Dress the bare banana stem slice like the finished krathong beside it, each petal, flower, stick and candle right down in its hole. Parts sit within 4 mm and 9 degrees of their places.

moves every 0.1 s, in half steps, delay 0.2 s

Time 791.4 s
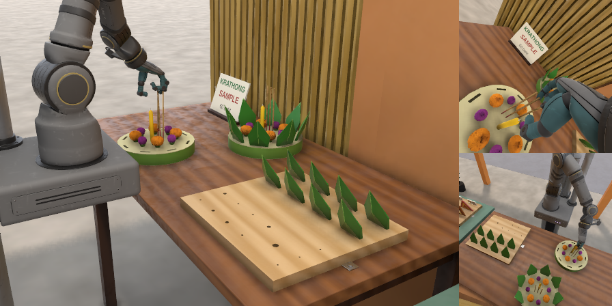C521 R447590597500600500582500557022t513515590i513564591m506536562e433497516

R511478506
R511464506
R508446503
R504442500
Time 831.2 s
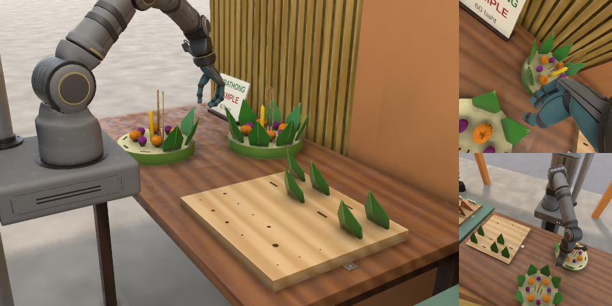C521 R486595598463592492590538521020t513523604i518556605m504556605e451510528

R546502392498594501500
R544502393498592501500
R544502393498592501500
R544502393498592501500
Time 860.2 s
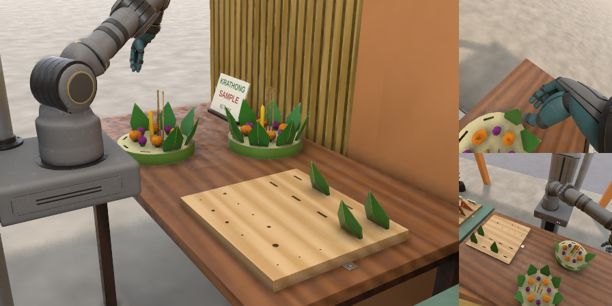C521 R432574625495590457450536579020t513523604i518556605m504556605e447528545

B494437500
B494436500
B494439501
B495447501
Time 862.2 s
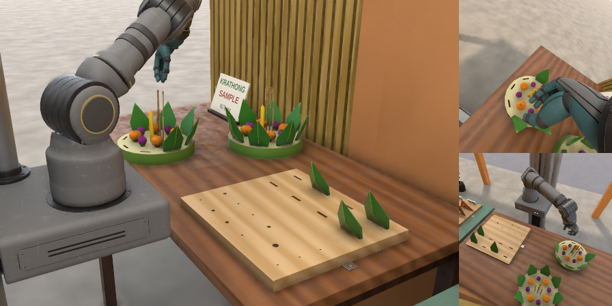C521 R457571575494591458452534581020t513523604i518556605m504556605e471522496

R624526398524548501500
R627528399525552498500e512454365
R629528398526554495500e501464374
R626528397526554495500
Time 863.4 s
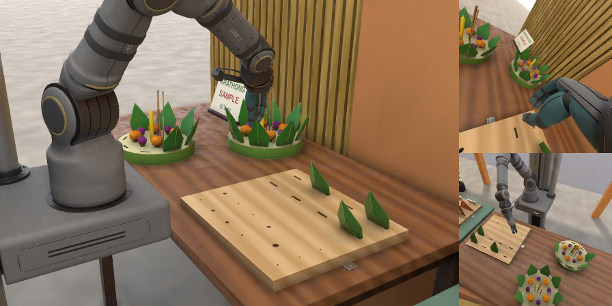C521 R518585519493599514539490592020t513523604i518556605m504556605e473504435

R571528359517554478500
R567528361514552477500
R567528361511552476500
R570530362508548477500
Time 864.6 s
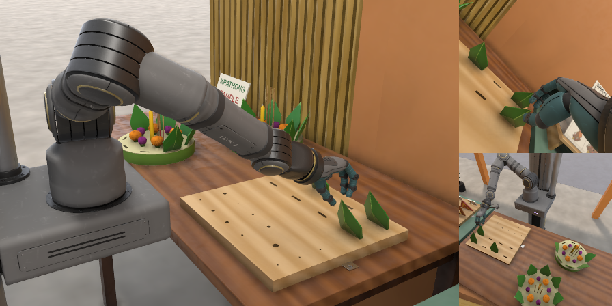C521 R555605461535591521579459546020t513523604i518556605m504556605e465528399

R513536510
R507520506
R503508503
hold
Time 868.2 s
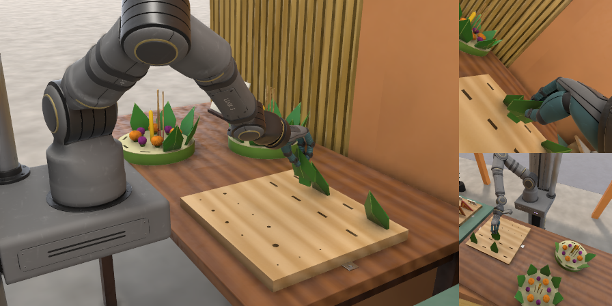C521 R539599501529592528570460559005t512530604i518547605m504548605e479518417

R421494631502472506500e535500574
R409492623502472506500e527496573
R392492609502470506500t502508497m500497498e517496567
R379492594502470504500e510494561
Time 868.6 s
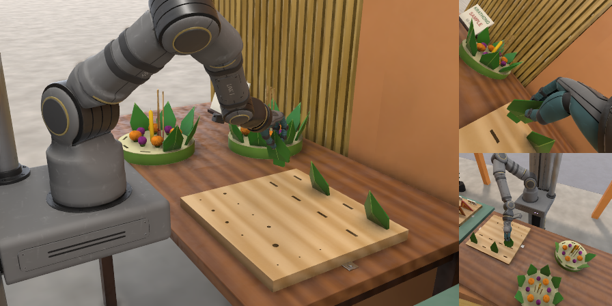C521 R530598522522592532561461569005t512530604i518547605m504548605e486517431

R367492576502470504500
R361492563502472504500
R354494550502472504500
R353494542500472504500
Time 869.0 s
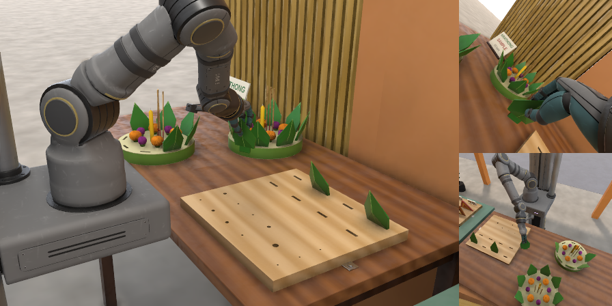C521 R507597543513592537548462579004t513530604i518547605m504548605e488516442

R351494537500472504500e494492552
R351494537500472506500e494496559
R352494540500476504500e491498571
R355494548500478504500
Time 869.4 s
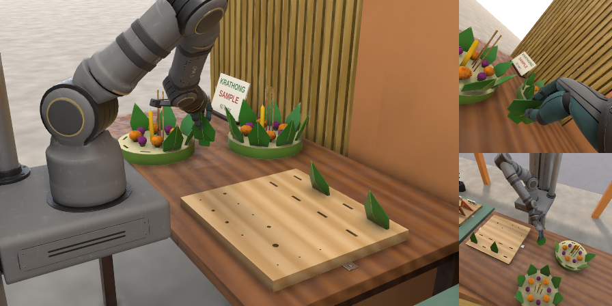C521 R485596551506592538536462585004t513531604i518547605m504548605e487513451

R369500551499484503500
R391506550501488502500
R423518543
R449528532501496502500
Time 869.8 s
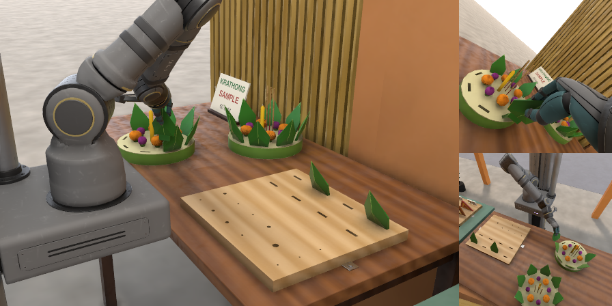C521 R456595560497592538524464590004t513531604i518547605m504548605e485513465

R473532518
R488528507
R498518501e512522512
hold
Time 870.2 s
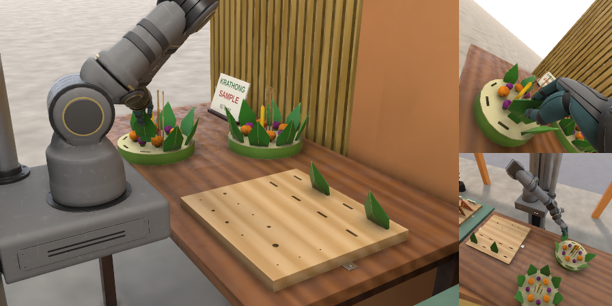C521 R444600566495592538521464591004t513531604i518547605m504548605e483517477

hold
hold
hold
hold
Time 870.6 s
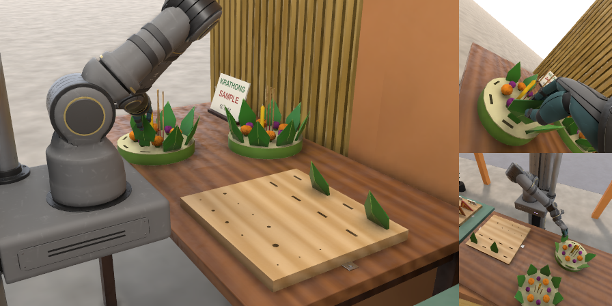C521 R444602567495592538521463591004t513531604i518547605m504548605e485520479

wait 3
R501508497502506504500
R500518496501510508500
R500522496501510508500
R501520497
R504514498
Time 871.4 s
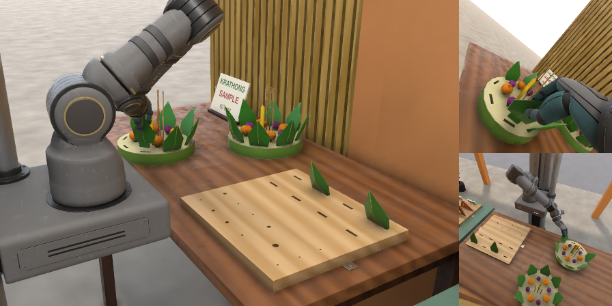C521 R444604566494592539525464590004t513531604i518547605m504548605e486521480

R506510498499500498500
R502506499500500494500
R496506500497500488500
hold
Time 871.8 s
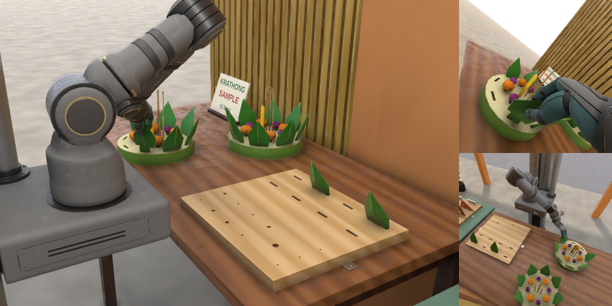C521 R444607566494592539527464589004t513531604i518547605m504548605e487524481

hold
hold
hold
R494508500499500492500
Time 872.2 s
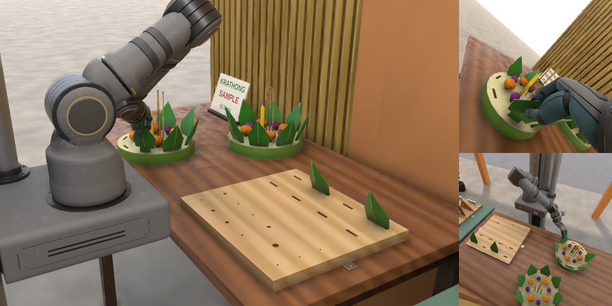C521 R443607566498592538525464590004t513531604i518547605m504548605e485523483

R489514500498500486500
R489518500
R496514500
R500508500
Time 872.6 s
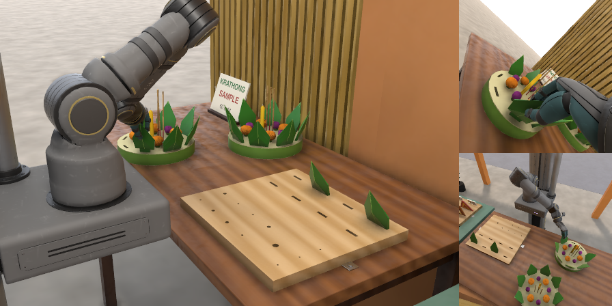C521 R442609567503593537523463590004t513531604i518547605m504548605e483524486

hold
hold
hold
Rt501505499m500498500
Rt500502500i500498500m500499500
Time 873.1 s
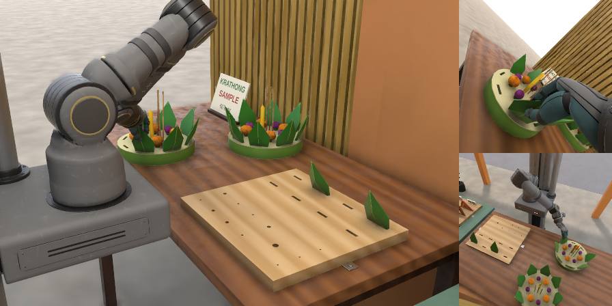C521 R442611567504593537523463590004t513531604i518547605m504548605e483525488

Rt500499500i500501500m500501500
Ri500502500
Rt500499500i500503500m500502500
Rt500498500i500503500m500503500
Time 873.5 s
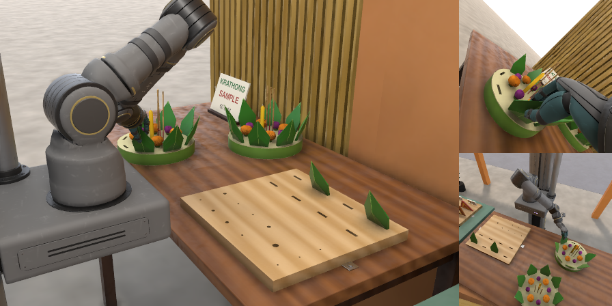C521 R442611567504593537523463590006t513529605i518548606m504549605e483525488

Rt500495500i500507500m500506500
Rm500505500
Rt500496500
hold
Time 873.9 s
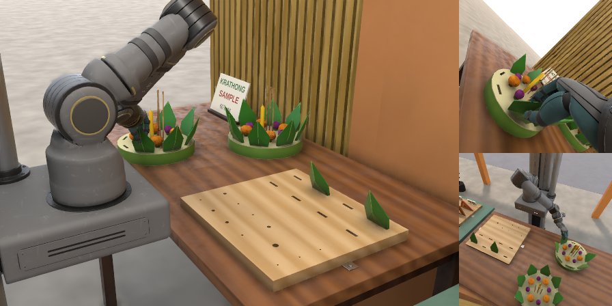C521 R442611567504593537523463590014t513526604i518553605m504553605e483525488

R501498497
R501486493
R501472487
R500448478e493458464
R499430472e489444448
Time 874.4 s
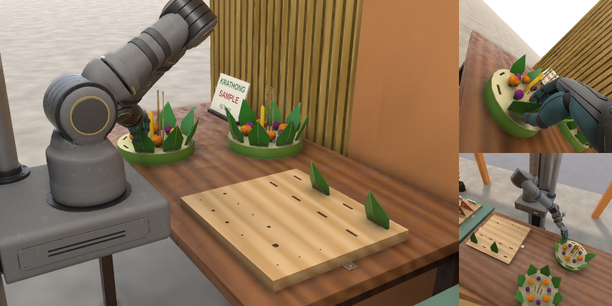C521 R442610566504593537523463590019t513523604i518556606m504555605e483525488

R514428466
R534438466499502498500
R570460471499508498500
R600476480500514500500
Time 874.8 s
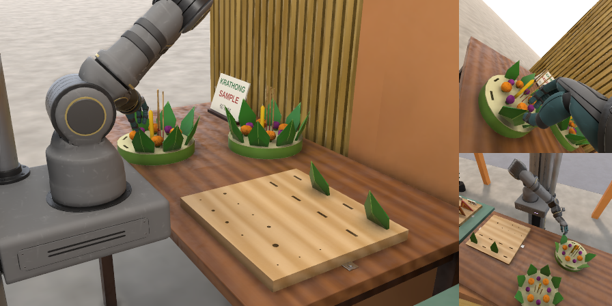C521 R443599561504593537523463590019t513523604i518556606m504555605e481516479

R627490492502520499500e518494440
R643496505502524499500e523506456
R650502515501528497500e525514472
R653502518501530497500e522516484
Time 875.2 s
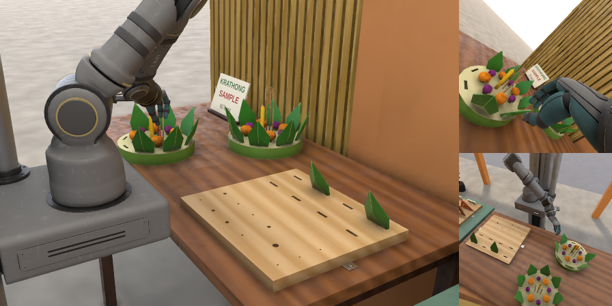C521 R460594558508593537530462588019t513523604i518556606m504555605e481510467

R651504514501530497500e520518490
R652502505501532497500e518516490
R649504487501532497500e515512485
R644502466501534497500e511508476
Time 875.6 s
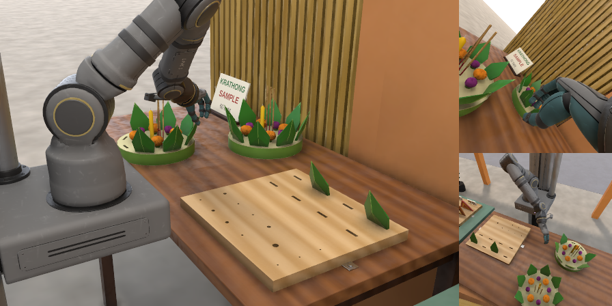C521 R483595561515592535543462582019t513523604i518556606m504555605e485512463

R631504436501534497500e507502460
R619502411499534498500e501494450
R601502390498534496500e494488440
R590502378498532496500
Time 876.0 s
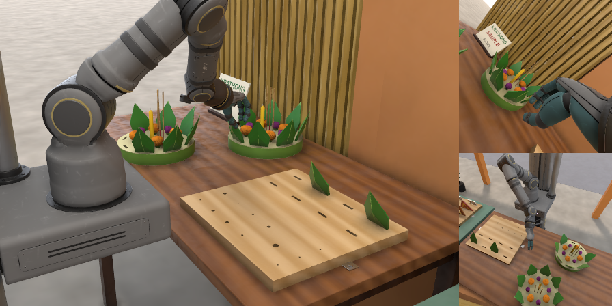C521 R511596554523592532559461570019t513523604i518556606m504555605e487514459

R580504371499532498500
R578504370499530498500
R578506372499528498500e484494435
R582508381499524498500e491504437
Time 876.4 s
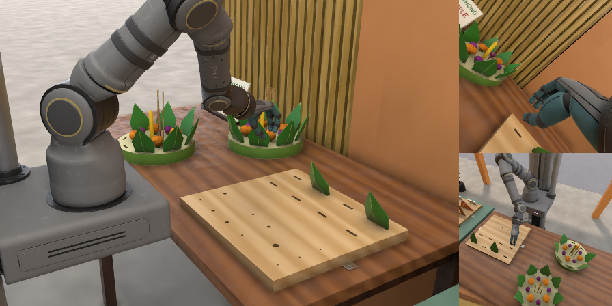C521 R527596533530592526571460558019t513523604i518556606m504555605e485511448

R584516400499518498500
R580528427499512498500
R567544463
R552560489500504500500
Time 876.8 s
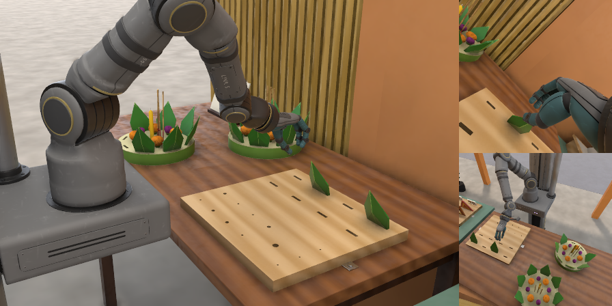C521 R540598514534591522578460548019t513523604i518556606m504555605e483511437

R535564507
R524560511
R517544510
R512532508
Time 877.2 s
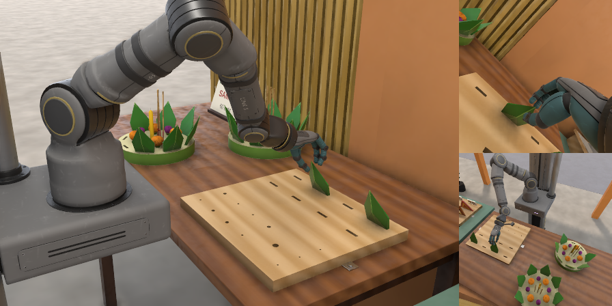C521 R550607510535591521579460546019t513523604i518556606m504555605e490520434

R508518503e512522497
hold
hold
R500498500
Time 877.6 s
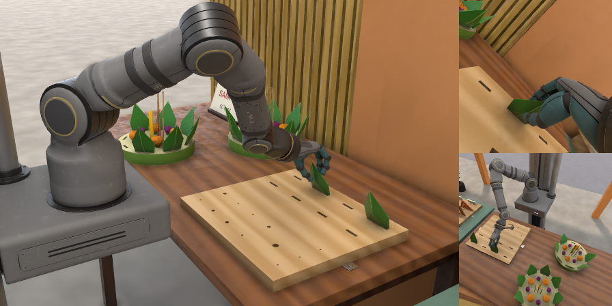C521 R552614511535591520579459546019t513523604i518556606m504555605e494526436

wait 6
Rt500505500i500494500m500496500
hold
Rt500505500i500494500m500496500
Rt500505500i500494500m500495500
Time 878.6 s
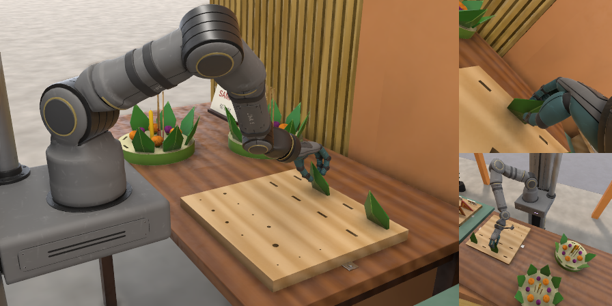C521 R552614511535591520579459546018t513524604i518555606m504554605e495527435

Rt500504500i500494500
Ri500496500m500495500
Rt500502500i499497499m499500500
Rt501506498i499495498m500499499
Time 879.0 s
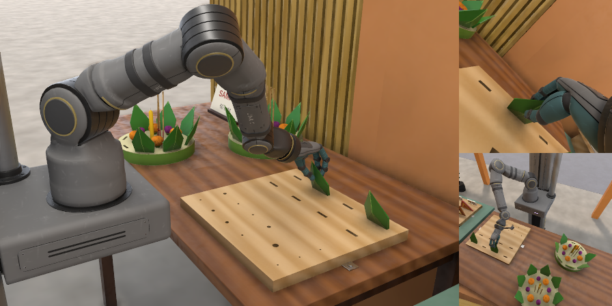C521 R552614511535591520579459546008t513529605i518549606m504550605e495527435

Rt501510497i499493497m500499499
R500500500m500498499
R500490500t500510497i500492497m500497499
R500470500
R495444504
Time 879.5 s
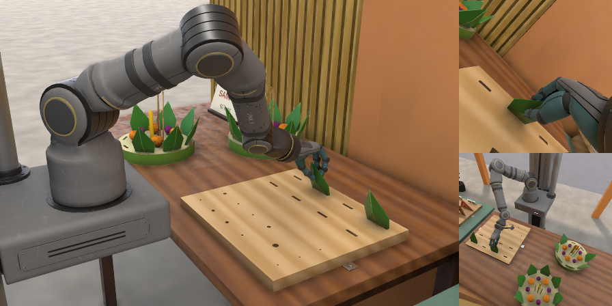C521 R552614511535591520579459546005t513530605i518547606m503548605e495527435

R486422508
R461416521
R429424537e445428523
R397442554501498502500
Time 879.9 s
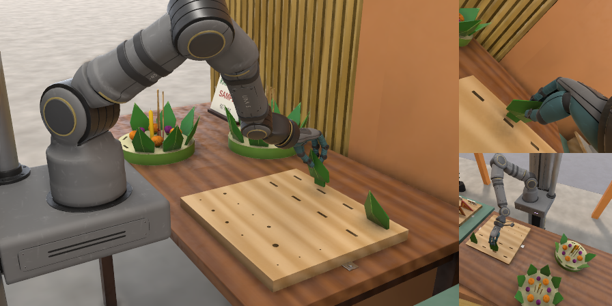C521 R551606512535591521579459546005t512530605i519546606m503548605e491520436

R375460563502498504500
R366470569503496503500
R360478570503498503500e465466551
R361480572503498503500e470474554
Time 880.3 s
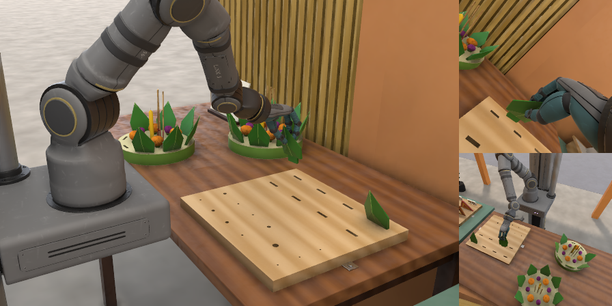C521 R533594521534592521579460546005t512530605i519546605m503548605e481508442

R361482572502498504500e476482556
R361480572502496506500t502509497i499494498e477486559
R361480572e484494561
R360480570502496506500e489500567
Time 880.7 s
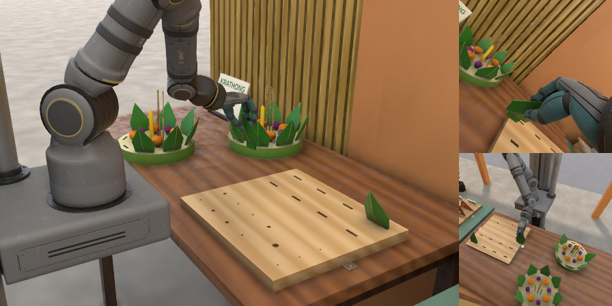C521 R512591533533591524579460546004t512530605i519546605m503548605e476503451

R361480572e492510575
R361480572503496503500e491514582
R361480572503496503500e487522588
R361480572504496505500e480526593
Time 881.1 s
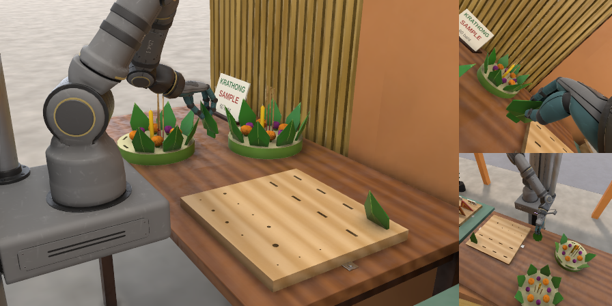C521 R484587547530592525579461547004t512530604i518546606m503548605e473503463

R361480572e473532596
R360482570502498506500e463536598
R360486570502496506500e452542598
R362500569e442550598
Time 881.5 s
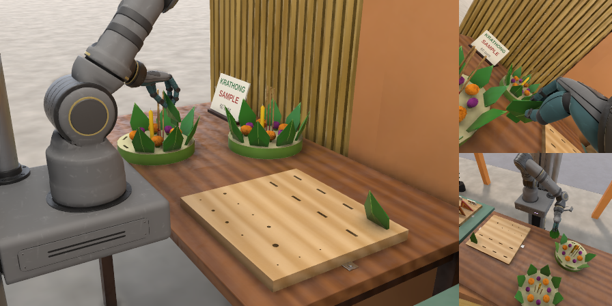C521 R459583560528592528579462548004t512530604i518546606m503548605e470507479

R366518567503496503500e431560599
R383542558
R408564545503498503500
R441576529
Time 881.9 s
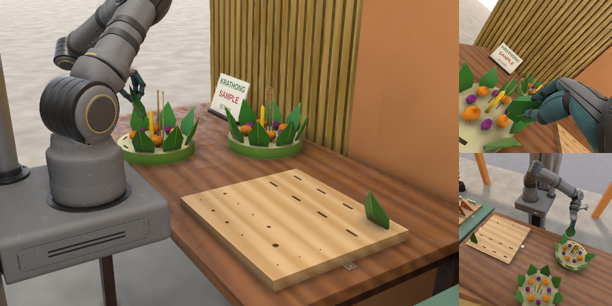C521 R438583571525592529579463549004t512530604i518546606m503548605e461516497

R468574516
R487560505
R496544502
R500528500
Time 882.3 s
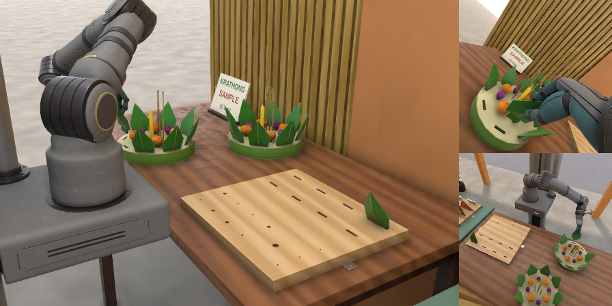C521 R425597578524592530579464549004t512530604i518546606m503548605e451526508

hold
hold
hold
hold
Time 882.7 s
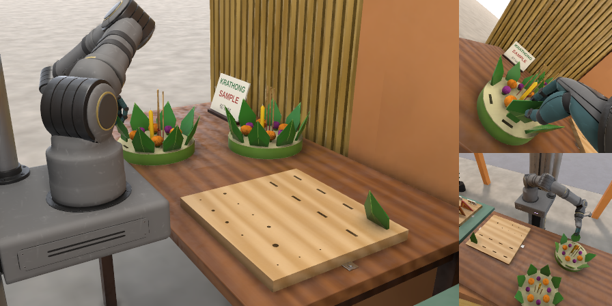C521 R424602578524592530579464549004t512530604i518546606m503548605e450530510

hold
hold
R504498498
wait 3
R500510500501512502500t503509497m500496498
R498520501502524504500
R498524501502522504500
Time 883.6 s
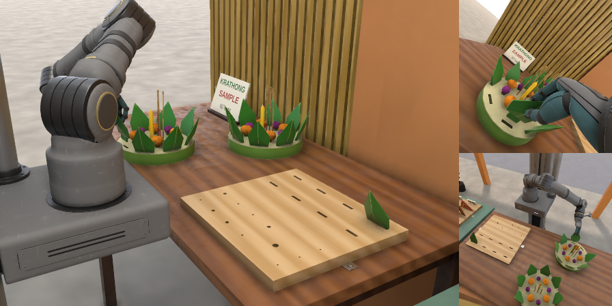C521 R424602578524592530579464549004t512530604i518546606m503548605e450530510

R500520500
R505512496
R505508496
R502506499497500497500
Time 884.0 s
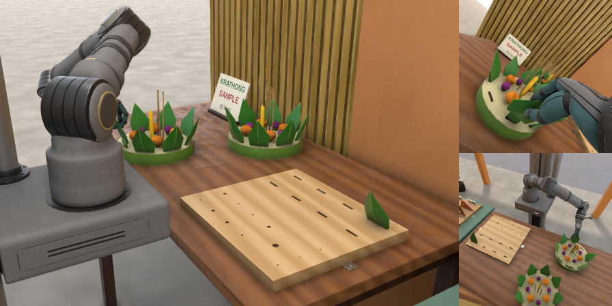C521 R424606578525593528585465539004t513530604i518546606m503547605e447534512

R499508503491502493500
R497506503
hold
Rt501509497
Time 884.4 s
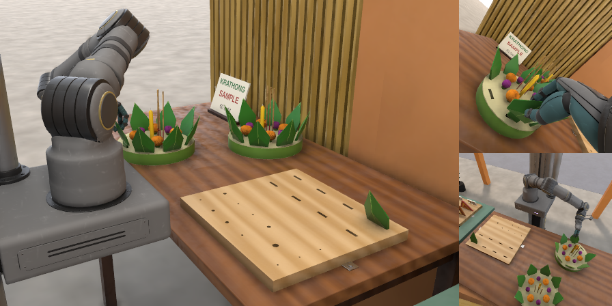C521 R424607578528593525584464540004t513530604i518546606m503547605e446535512

R502498499
hold
R500500500498500501500
R498504505494500496500
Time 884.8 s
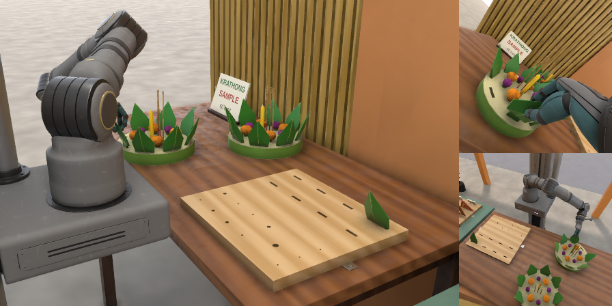C521 R424607578529593524584464540004t513530604i518546606m503547605e445536513

R495510509489498494500
R495514509491498493500
R498514505
R503508501
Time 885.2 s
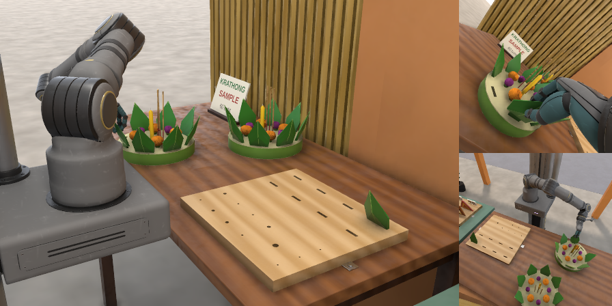C521 R423609579531593520583464542004t513530604i518546606m503547605e444537513

R502504499
hold
hold
hold
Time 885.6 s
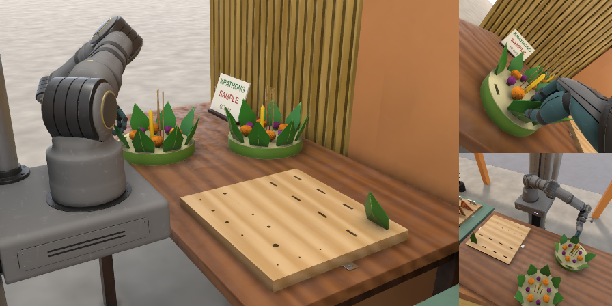C521 R423610580531593519582463543004t513530604i518546606m503547605e442539514

Rt501507498i499496499m501498499
Rt500502500i500499500m500499500
Rt500499500i500501500m500501500
Rt500499500
Rt500498500i500502500m500502500
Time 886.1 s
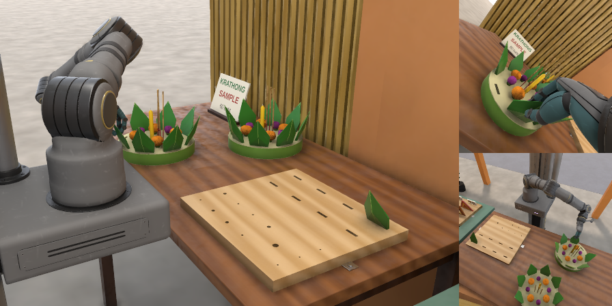C521 R423610580531593519582463543004t512530604i518546606m504548605e442539514

Rt500498500i500503500m500503500
Rt500495500i500507500m500506500
Ri500508499
Rm500504500
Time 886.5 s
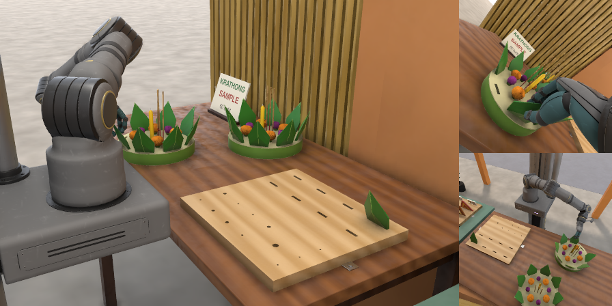C521 R423610580531593519582463543010t512527605i518549606m503550605e442539514

Rt501499500
hold
hold
R501496497
R498484496
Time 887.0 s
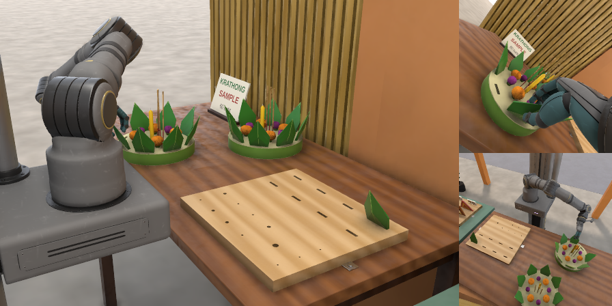C521 R423610580531593519582463543020t513523605i518556605m503555605e442539514

R492468492
R485446489e501478493
R481430482
R497428473
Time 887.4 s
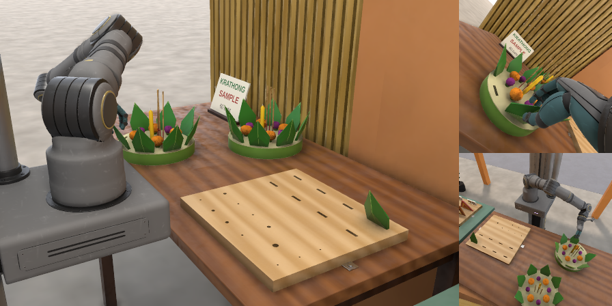C521 R422607579531593520582463543020t513523605i518556605m503555605e442538514

R521438463
R562458452
R597476446
R627490447e590448447
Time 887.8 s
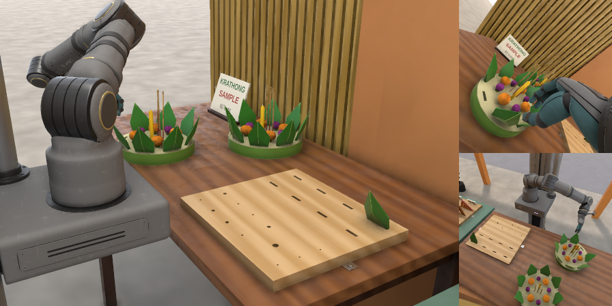C521 R422596574531593520582463543020t513523605i518556605m503555605e445531511

R642498451497500499500e591452438
R652502458e586458431
R656502463499500498500e574458423
R657502466e564462421
